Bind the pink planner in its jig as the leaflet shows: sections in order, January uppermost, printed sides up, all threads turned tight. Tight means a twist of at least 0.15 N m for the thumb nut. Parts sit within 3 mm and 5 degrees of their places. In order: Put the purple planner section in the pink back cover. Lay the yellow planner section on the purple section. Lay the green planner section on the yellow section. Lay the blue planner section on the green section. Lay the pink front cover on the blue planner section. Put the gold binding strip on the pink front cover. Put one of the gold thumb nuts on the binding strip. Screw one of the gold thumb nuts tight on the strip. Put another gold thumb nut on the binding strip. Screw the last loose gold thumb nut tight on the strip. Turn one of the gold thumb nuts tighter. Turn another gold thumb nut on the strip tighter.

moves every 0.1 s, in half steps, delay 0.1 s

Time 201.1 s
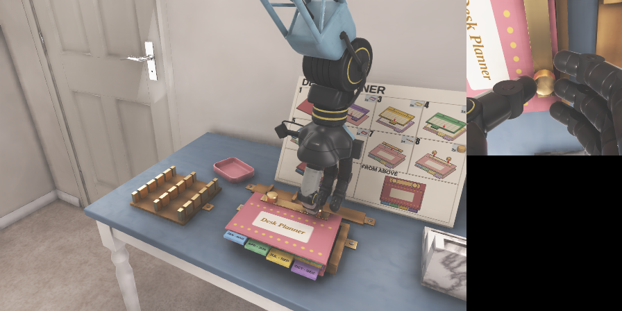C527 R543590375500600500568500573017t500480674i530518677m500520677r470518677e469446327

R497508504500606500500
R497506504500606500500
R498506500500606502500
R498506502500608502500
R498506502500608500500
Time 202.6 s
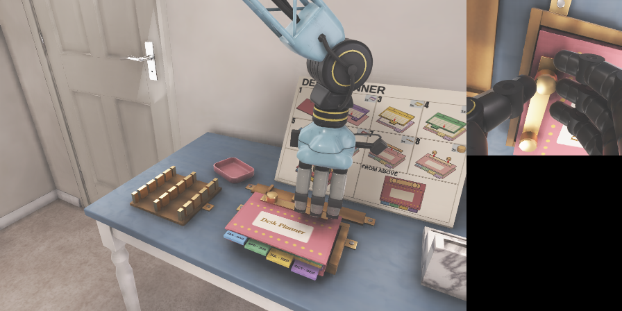C527 R543590375500600500461500408019t500480675i530518677m500522678r470518677e453450359

R498506502498596500500
R500506500500566500500
R498506500500530500500t500504499i500499500m500494499r500499500
hold
hold
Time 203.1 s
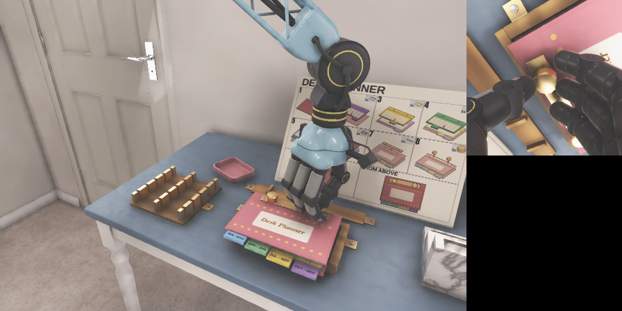C527 R543590375500600500413500451019t500479675i530518677m500522678r470518677e449454366

hold
Rt500502500m500498500
R498506500500496502500t500499500i500501500m500501500r500501500
R498506500500488502500
R498506500500466500500t500499500i500502500m500501500r500502500
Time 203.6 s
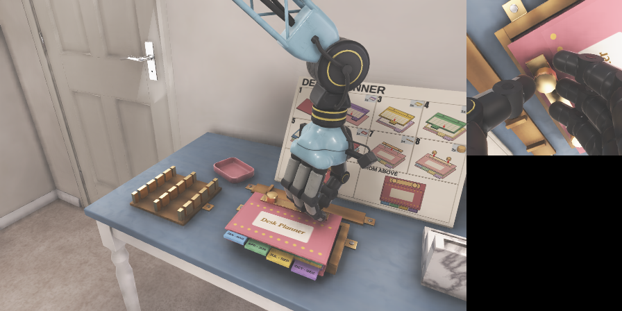C527 R543590375500600500414500449021t500479675i530517677m500523678r470517677e449454366

R500504500500444500500t500499500i500502500m500501500r500502500
R498500500500422500500t500498500i500503500m500502500r500503500
R500500500500408500500t500493500i500508501m500506500r500508501
R500498500502402500500t500489500i500510501m500509500r500510501
R500498500502400500500t500492500m500506500
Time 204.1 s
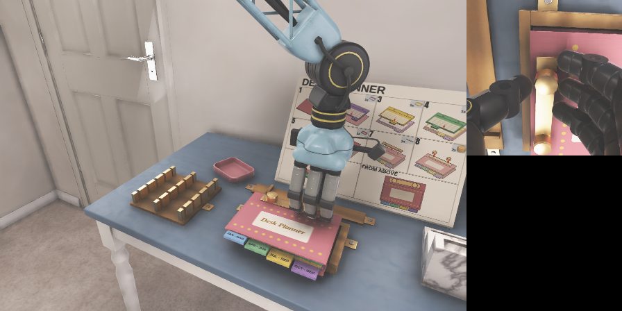C527 R543591375500600499451500413026t500476675i530521677m500526678r470521677e452452361

R498500500500398500500m500502500
R498500500500398500500t500499500m500499500
R498498500500398500500i500501500m500498500r500501500
R500498500502398500500i500501500
R498500500502398500500
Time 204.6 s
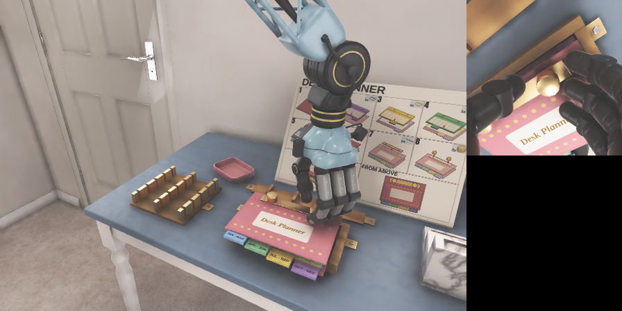C527 R543591375500600499539499408039t500468676i530529678m500530678r470529678e457448352

R498500498500398500500
R498498498500396500500
R500498500500396500500e525494450
R500500498502396500500
R500500498502394500500
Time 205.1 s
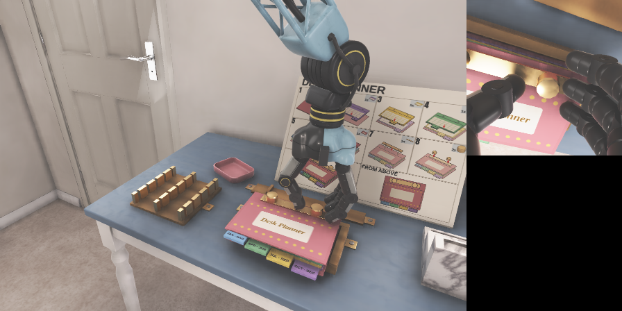C527 R542591375500600499599500485038t500468676i530530678m500530678r470529678e463445341

R500500498500394500500
R500500500500394500500
R500500498500394500500
R500498498500396500500
R500498498500398500500
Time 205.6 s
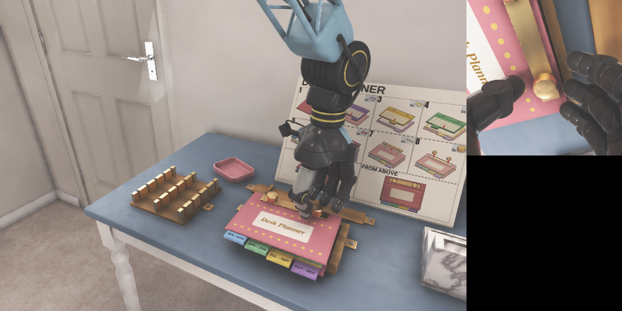C527 R543591375500600500576500565038t500468676i530530678m500530678r470529678e468446329

R502500498500398500500
R502500498500400500500
R502500500500400500500
R500500500500398500500
R502500500500398500500
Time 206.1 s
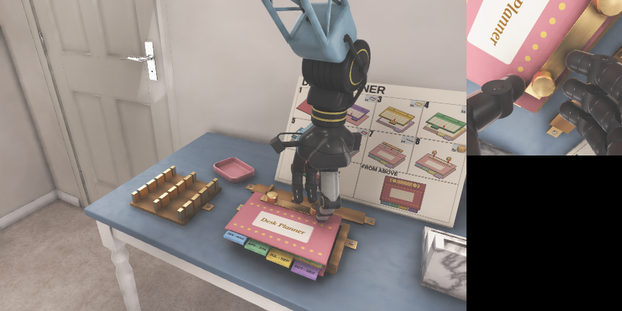C527 R543591375500600500485500599038t500468676i530530678m500530678r470529678e473448319

R502500498500400500500
R500500500500402500500
R500502502500402500500e520526457
R500500500500402500500
R502500500500404500500
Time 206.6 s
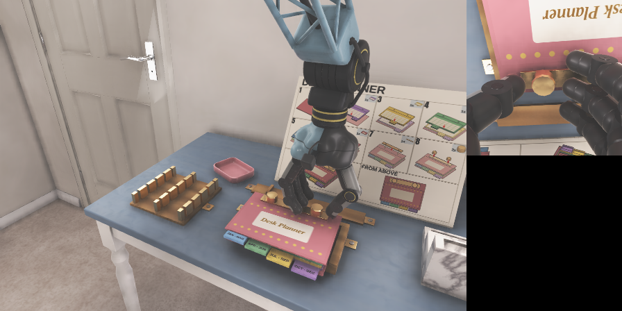C527 R543591375500600500414500550038t500468676i530530678m500530678r470529678e478453309

R500500502500406500500
R500500502500406500500
R500500500500406500500
R500500500500406500500
R500500502500412500500e515532464
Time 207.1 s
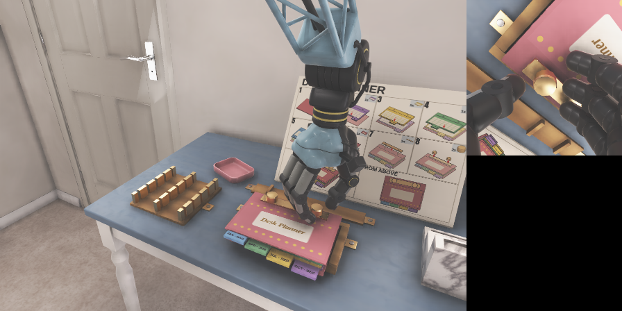C527 R543591375500600500405500468038t500468676i530530678m500530678r470529678e481459301

R500500500500444500500
R500500498502478500500
R500498502
hold
Rt500501500i500498500m500498500r500498500
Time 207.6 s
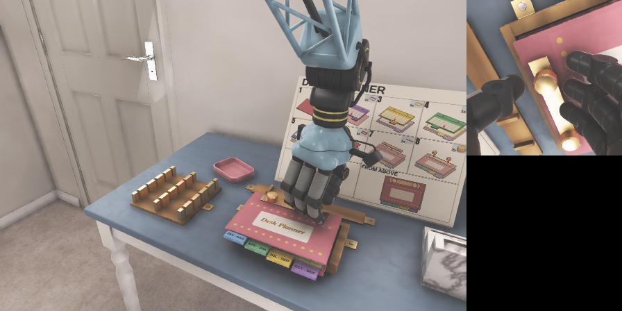C527 R543591375500600500421500438038t500468676i530530678m500530678r470529678e483463296

R498502500t500505500i500494500m500494500r500494500
R496500499500502500500t500508500i500491500m500491500r500491500
R498500500t500511500i500495500m500495500r500495500
R500500500500502500500t500504500i500494500m500494500r500494500
R500500500500502500500t500504500i500495500m500499500r500495500
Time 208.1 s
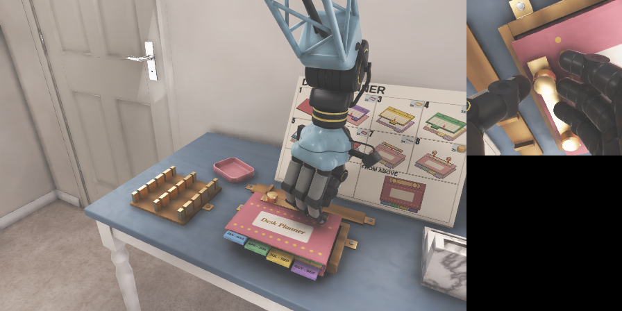C527 R543591375500600500421500439024t500476676i530523678m500523678r470522678e483463296

R500500500500508500500t500503499i500497499m500497499r500497499
R500500500500522500500t500513495i500494497m500492497r500494497
R500500502500542500500t500521491i500491496m500487495r500491496
R500500500500566500500
R500500500500584500500i500494498m500486495r500494498e492482523
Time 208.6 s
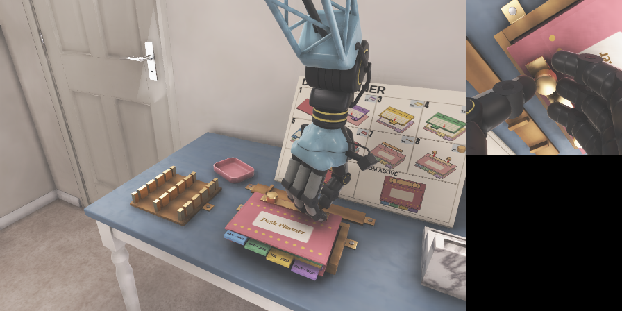C527 R543591375500600500412500452019t500480675i530515676m500522678r470515676e483462297

R498500500500592502500t500516493m500485495
R496502501500594502500t500514495i500499500r500499500
R496502501500596502500t500512496
R495502503500596500500i500501501m500485496r500501501
R495502503500596500500t500511496m500486496
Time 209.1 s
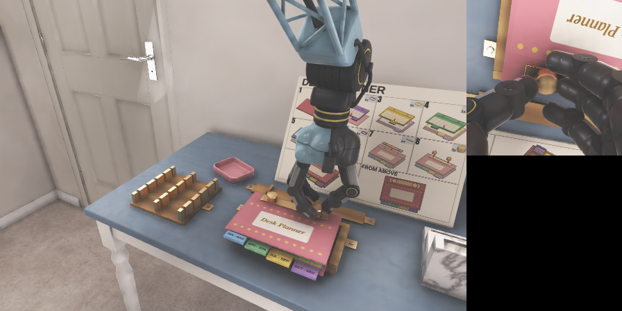C527 R544591375500600500404500529018t500482674i530510674m500523678r470510674e480456304

R495502503500596502500t500510496i500502501m500487496r500502501e488484532
R495502503500598502500t500509497m500488496
R495504503500600502500t500509497i500502501m500489497r500502501
R495502505500600500500t500508498i500502501m500490497r500502501
R495504505500598500500i500502501r500502501
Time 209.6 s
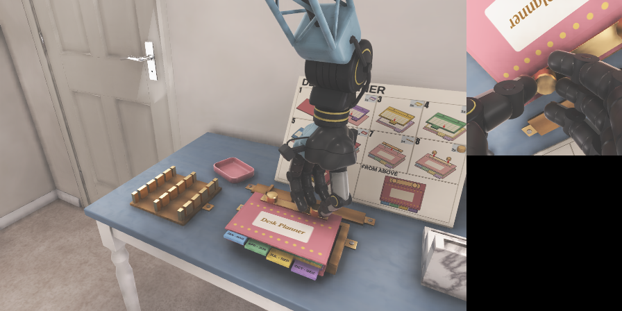C527 R543591375500600500469500595018t500480675i530512676m500522678r470512676e476451313

R495504505500600500500t500507497m500491497
R495504505500602502500t500507497i500502500m500492497r500502500e483492536
R495504505502604500500t500506498
R495504505502604500500t500507498i500501500
R495504507500604500500t500509497i500499500m500491497r500499500
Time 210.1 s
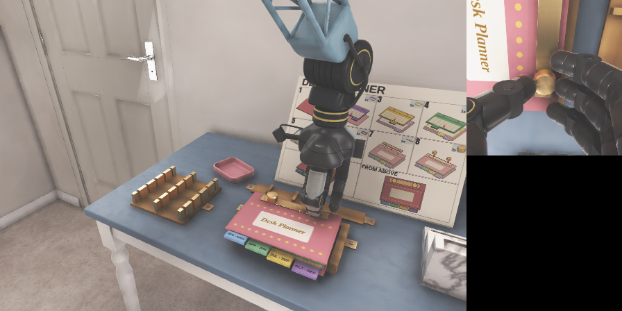C527 R543591375500600500555500583018t500479675i530514676m500521678r470514676e472447322

R497504508500604502500t500511496i500498500m500490497r500498500
R497504506500604500500t500511496
R497504506500604500500m500489497
R497504506500602500500t500510497
R497504506500602500500t500508498
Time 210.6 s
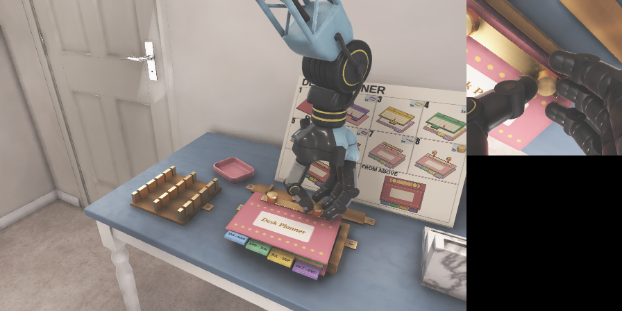C527 R543591375500600500600500506018t500481674i530513676m500523679r470512676e466446334

R497504506500604500500t500507498m500489497
R499504506500604500500t500505498i500501500m500490497r500501500e483506538
R499506504500604502500t500503499i500502501m500490497r500502501
R499504504500604502500t500502500
R499504504500604500500t500502500i500502501m500491498r500502501
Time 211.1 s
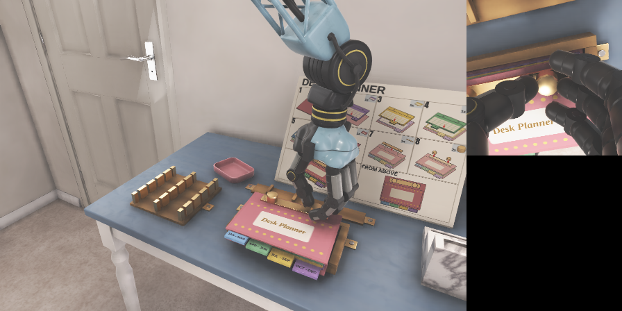C527 R543591376500600500566500424019t500481675i530514676m500523679r470513676e461446344

R498504502500604500500
R498506502500604500500t500502499
R497506504500604500500t500501499i500501500r500501500
R497506504500602500500t500501500i500502501m500492498r500502501
R498506502500600502500t500501500i500502500r500502500
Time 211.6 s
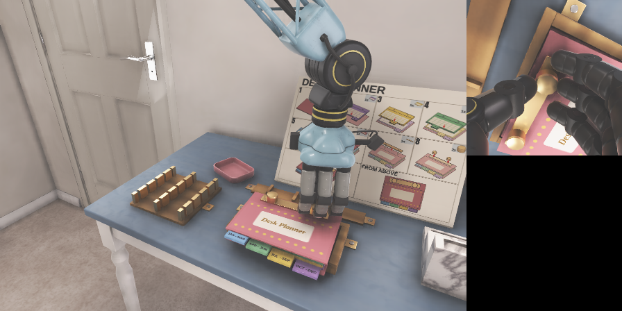C527 R543591376500600500479500402019t500480675i530515677m500523679r470515677e456449354

R498506502500600502500t500503499i500501500m500490497r500501500
R498506502500600500500
R498504500500600500500i500499500r500499500
R500504500500578502500t500505498
R500506500498540502500t500507498i500498499m500491497r500498499
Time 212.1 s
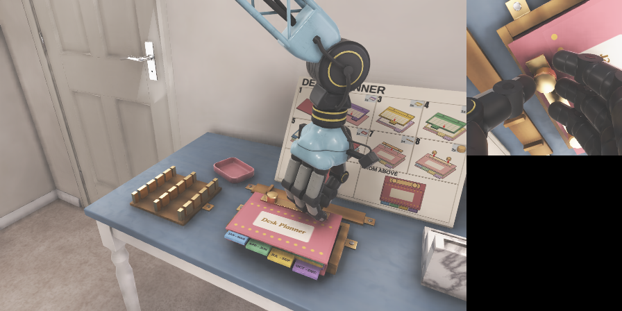C527 R543591376500600500412500453019t500479675i530516677m500521678r470516677e450453364

R498506500498512500500
hold
R498504500t500507498i500499500r500499500
Rt500504499m500496499
Rt500500499i500501500m500500501r500501500
Rt500499500m500501500
Rt500499500i500502500r500502500
Rt500499500i500502500m500501499r500502500
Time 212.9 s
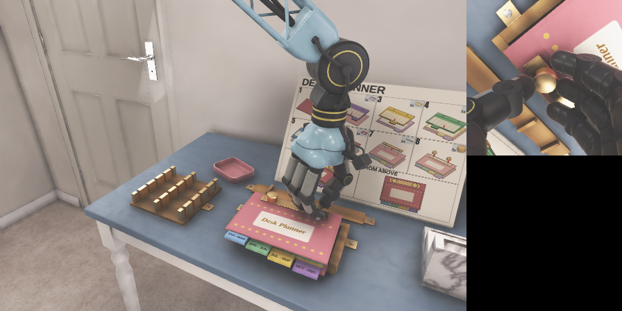C527 R543591376500600500407500463021t500479675i530515676m500522679r470514676e449454366

Rt500498500i500502500r500502500
Rt500495500i500506500m500505500r500506500
Rt500490500i500511501m500508500r500511501
Rt500487500i500512501r500512501
Rt500492500i500509501r500510501
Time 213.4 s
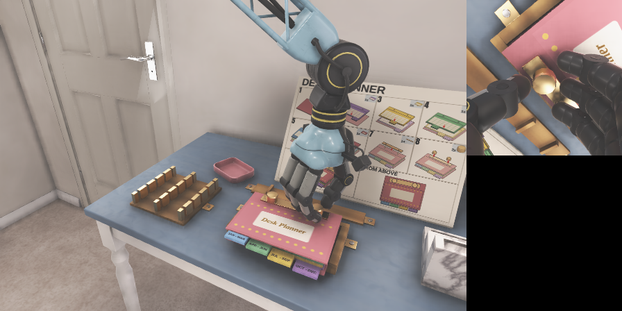C527 R543591376500600500407500463033t500472675i530523677m500528678r470523677e449455366

Rt500497501i500505501m500501500
hold
hold
R500498500t500501500i500501500
R500490500
R500476500
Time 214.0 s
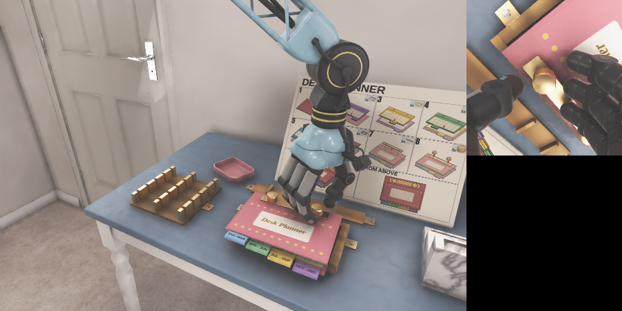C527 R543591376500600500407500463040t500467676i530530678m500530678r470530678e449455366

R500470500
R500472500
R500480500
hold
hold
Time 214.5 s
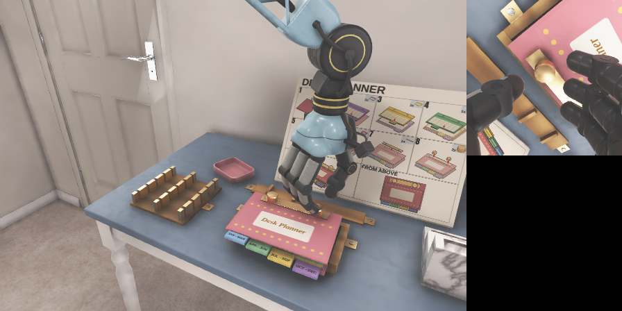C527 R543585376500600500407500463040t500467676i530530678m500530678r470530678e448451365

hold
hold
Rt500497501i500505502m500503501r500505502
Rt500484505i500521504m500517504r500524505
Rt500461505i500561498m500539504r500557500
Rt500446500i500578486m500547501r500574488
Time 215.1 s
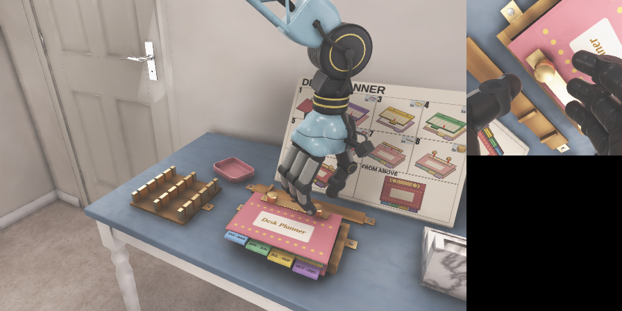C527 R543585376500600500407500463055t500460679i530542681m500539681r470543681e448451365

Rt500453496i500566481m500544496r500565480
Rt500471494i500536483m500527495r500544478
Rt500486495i500515489m500514496r500520487
Ri500508493r500511491
Ri500508493
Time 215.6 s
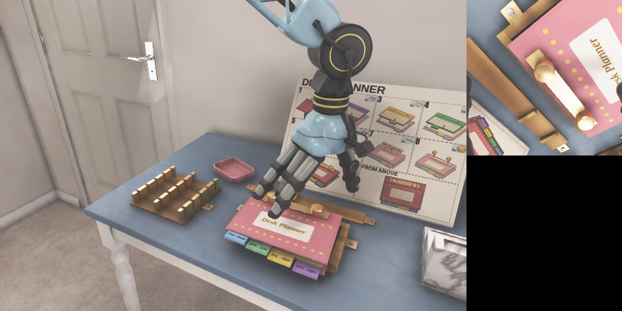C527 R543585376500600500407500463152t500410677i530617663m500589679r470621661e448451365

R498500500500490500500t500501499m500497500
R496500501500474500500t500506500m500493500
R493500503500450500500t500510500m500490500
R491500504500426500500t500511500m500490500
R489500506500408500500t500510500m500490500
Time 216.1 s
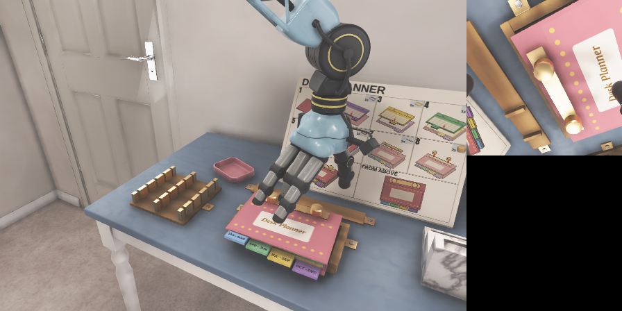C527 R542585376500600499420500440143t500415676i530624657m500582678r470624657e448449364

R487498506502402500500t500508500m500489500
R487498506502400500500t500507500m500489500
R487498506500398500500t500506499m500489499
R489500506500398500500t500506499m500489499
R487500506500398500500t500507500m500489500e520482459
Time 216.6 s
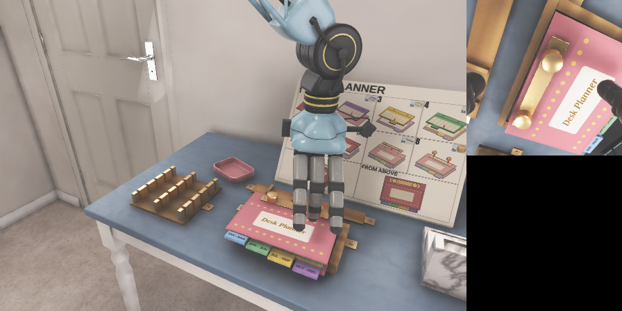C527 R539585378500600500497500400115t500427676i530624657m500565678r470625657e451444356

R487500506500396500500t500508500m500489501
R487498506500396500500t500509500m500489501
R485500505500396500500t500509500m500488500
R487500506502394500500t500509500m500489500
R487500506502394502500t500509500m500489500
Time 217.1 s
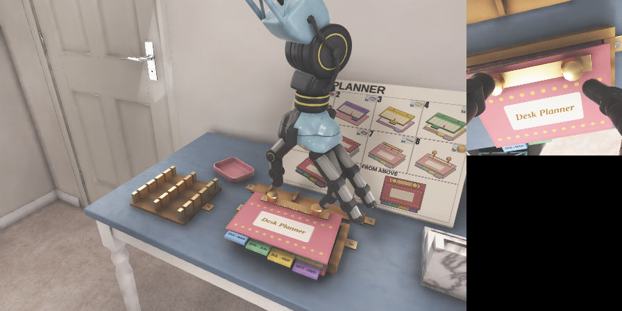C527 R536585379501600499579499438089t500437676i530624657m500549678r470625657e456439346

R487500506500394500500t500509500m500489500
R487500506500394500500t500509500m500488500
R487498506500394500500t500509500m500488500
R487500506500396500500t500510500m500494500
R487502506500396500500t500511500m500495500e525502454
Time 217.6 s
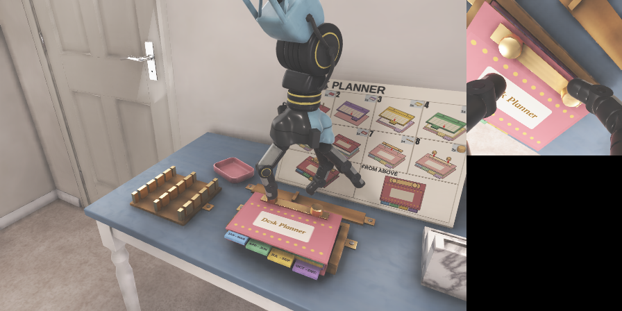C527 R532585381500600500596500530060t500449676i530624657m500533678r470625657e460438336

R487500506500394502500t500512500e525504452
R487500504500394502500t500512500
R487500506500394500500t500512500
R487500506502396500500t500505498i500499501m500490497r500498502
R487500506502396500500t500502500i500501500m500499500r500501500
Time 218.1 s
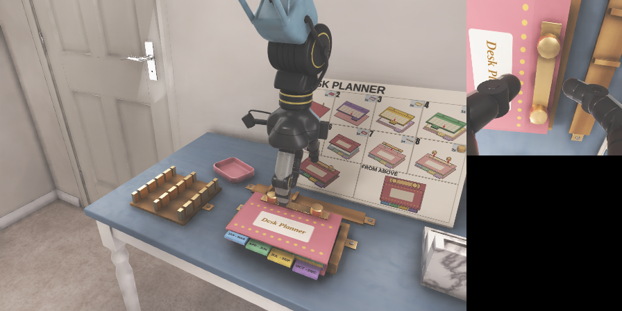C527 R529586383500600499540500592043t500463676i530624657m500530678r470625657e465438326

R487502506500394500500t500503500
R486500508500394500500
R487500506500396500500
R487500504500398500500m500501500e522518459
R487500506500398500500
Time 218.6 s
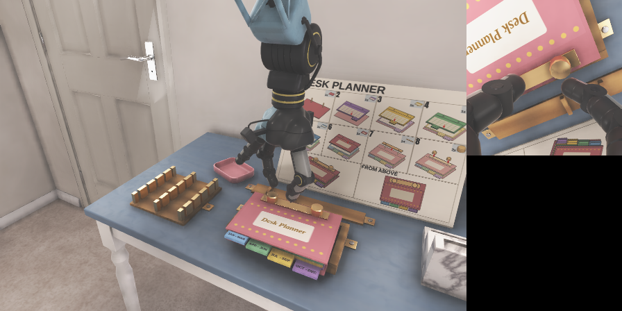C527 R525586384500600500441500581037t500468676i530624658m500528678r470624658e470441316

R489500506500400500500
R487502506500400500500
R487502506500402500500
R489500504500404500500
R489504506500412500500e518526471
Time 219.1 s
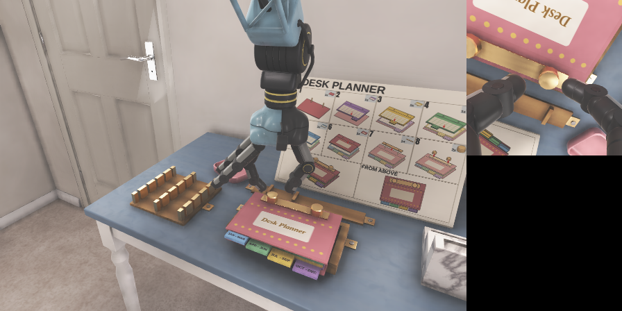C527 R522586386500600500400500504037t500468676i530624658m500529678r470624658e475446308

R491510504500424500500
R491520503500452500500
R496526501502478500500
R498522502
R500514500500500500500
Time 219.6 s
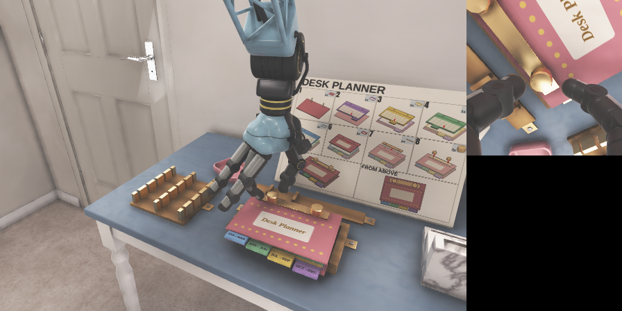C527 R520590387500600500409500458037t500468676i530624658m500529678r470624658e479452303

R500506500
hold
R500500500
hold
Rt500502500m500498500r500501499
R500500500t500506500m500494500
R502500498t500509500m500491500
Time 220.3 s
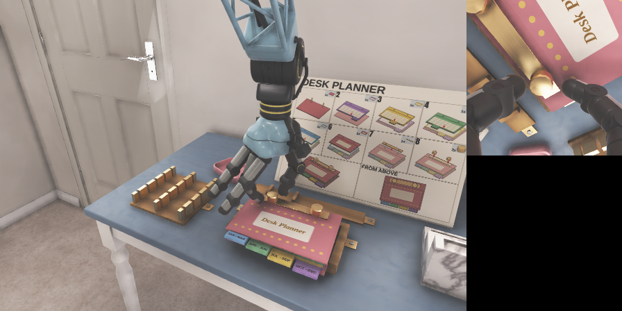C527 R520591387500600500409500458036t500469676i530624658m500528678r470624658e479453304

Rt500505500m500495500
Rt500506500m500494500
R500500500500502500500t500503499m500496499r500501499
Rt500511496i500498502m500485494r500499501
Rt500519492i500495505m500473487r500495504
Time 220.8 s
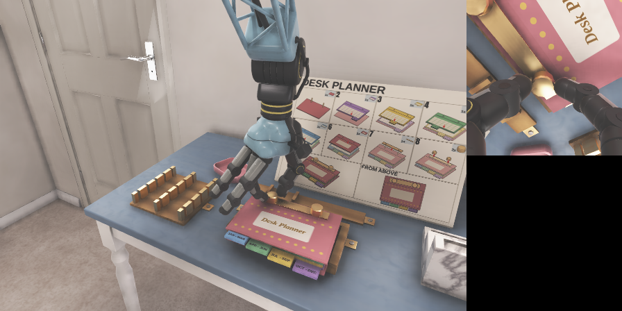C527 R521591387500600500409500459022t500475676i530624658m500520678r470623659e479454304

R500500500500504500500t500523490i500491507m500467483r500492507
R500500500500514500500t500523490i500491507r500491507
R500500500500530500500t500523490i500492506m500468484r500492506
R500502502500558500500t500524490i500492505m500467484r500492506
R500504502500580500500i500492505r500492505
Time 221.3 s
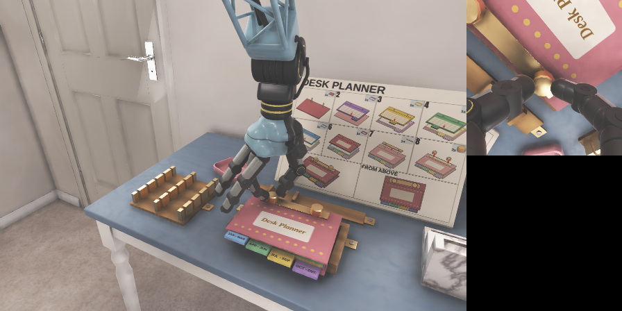C527 R521591387500600500405500468015t500478675i530614666m500517676r470614666e478452305

R499510504500594500500t500517493i500492505m500474488e486484532
R502512502500598502500t500510496i500492505m500476488r500499501
R504512503500600502500i500492504r500497502
R504514503500600502500t500509497m500478490r500496502
R503514505500600500500t500507497i500496502m500481491r500498501
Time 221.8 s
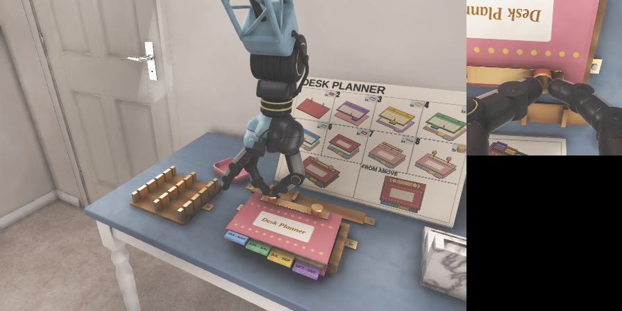C527 R521590387500600500416500554005t500486672i530600674m500514676r470606671e474446313

R504514503500600500500t500506498i500495502m500482492r500499500
R504514503500602500500r500497501
R504514503500604500500t500506498m500483492
R502514500500604500500m500484493r500495502
R502514500500604500500r500495502e481494539
